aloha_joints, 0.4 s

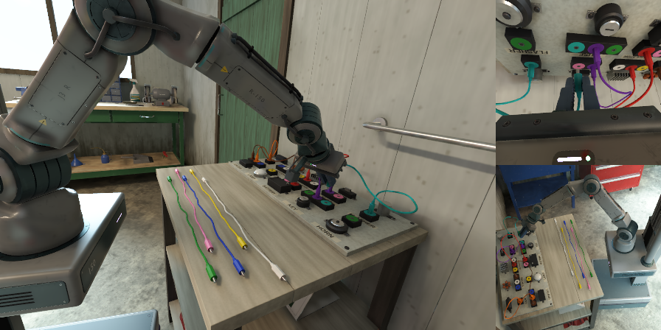R joints 31 39 32 89 19 22 -56, 750 -25 102, 62 33 -71, -47 88 0, 12. Torso joints 387. Base. Camera 386 -521 318, 24 92 -31, 97 -23 7
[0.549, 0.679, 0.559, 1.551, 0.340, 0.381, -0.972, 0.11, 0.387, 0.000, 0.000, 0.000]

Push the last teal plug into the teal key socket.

[0.584, 0.755, 0.615, 1.571, 0.342, 0.299, -1.046, 0.00, 0.387, 0.000, 0.000, -0.001]
